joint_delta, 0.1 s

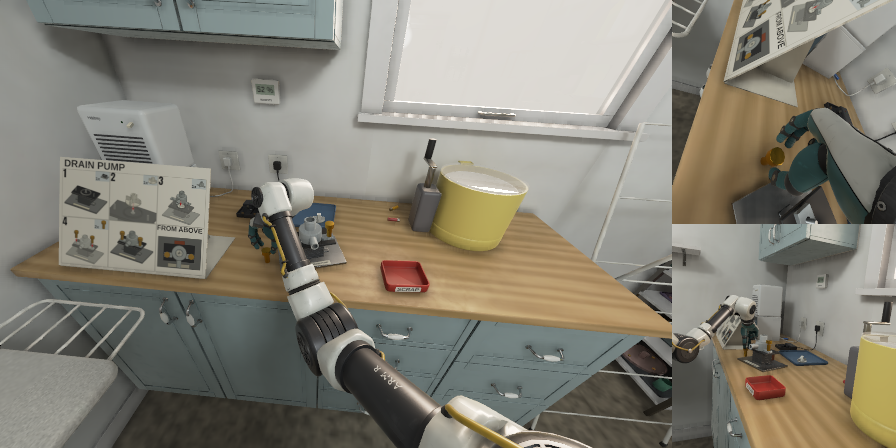R joints 59 0 75 17 -95 -22, 675 -178 58, 1 0 -100, 88 48 1, 37, tips 15 21 124, 24 73 126, 6 73 125, -10 41 66, -21 40 59. Torso joints 267. Base. Head -32 28. Camera 122 -51 504, 69 -46 -55, -53 -85 5

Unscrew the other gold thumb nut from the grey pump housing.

R543499508480454535499t500500500i500500500m500500500r500499500l500499501 B500500500
